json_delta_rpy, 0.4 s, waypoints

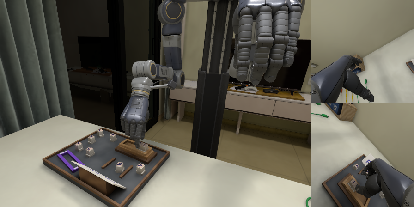R 451 -206 87, 2 0 -100, 99 11 2, 22, tips 15 21 124, 15 73 125, 7 44 74, -10 41 64, -22 40 57. L 583 35 354, 0 0 -100, -100 0 0, 96, tips 15 12 123, 21 -106 124, 4 -106 125, -13 -107 122, -28 -104 102. Base. Camera 910 -11 395, -90 -28 -34, -31 95 2

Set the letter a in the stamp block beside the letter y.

{"right": {"position": {"x": 22.1, "y": 10.0, "z": -1.2}, "rotation": {"roll": 0.2, "pitch": 0.5, "yaw": 25.1}, "thumb": {"thumb_x": -0.3, "thumb_y": 0.2, "thumb_z": 0.0}, "index": {"index_x": -0.1, "index_y": -0.3, "index_z": 0.0}, "middle": {"middle_x": 0.0, "middle_y": 0.1, "middle_z": 0.3}, "ring": {"ring_x": 0.0, "ring_y": -1.0, "ring_z": 1.7}, "little": {"little_x": 0.8, "little_y": 0.1, "little_z": 1.7}}, "left": {"position": {"x": -0.1, "y": -0.1, "z": 0.0}, "rotation": {"roll": 0.0, "pitch": -0.1, "yaw": 0.0}}}
